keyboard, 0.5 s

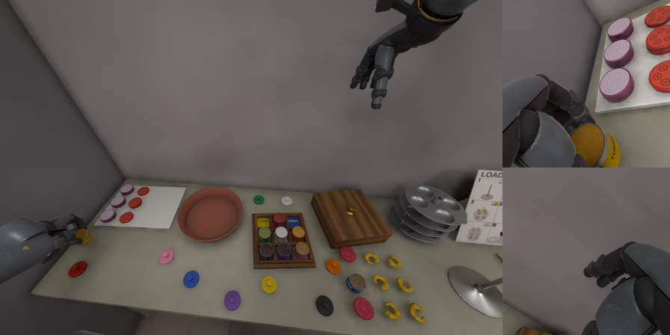R 259 146 412, 0 100 0, 14 0 99, 96, tips 17 -13 122, 29 106 123, 6 107 125, -18 107 121. L -640 640 331, 0 100 0, 49 0 -87, 40, tips 16 -18 123, 26 -75 125, 6 -75 124, -13 -40 61. Base. Camera 724, 0 67 74, 100 0 0

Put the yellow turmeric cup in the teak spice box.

L> d98 r33 w13 e10 x15 ring 0 -1 -1
